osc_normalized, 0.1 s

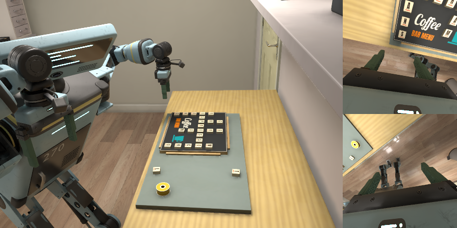R 367 -227 1136, 0 0 -100, 0 -100 0, 110. L 222 557 952, 1 0 -100, 34 -94 0, 80. Base. Camera 929 -628 1505, -45 78 -44, 88 47 -7

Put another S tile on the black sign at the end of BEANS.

done
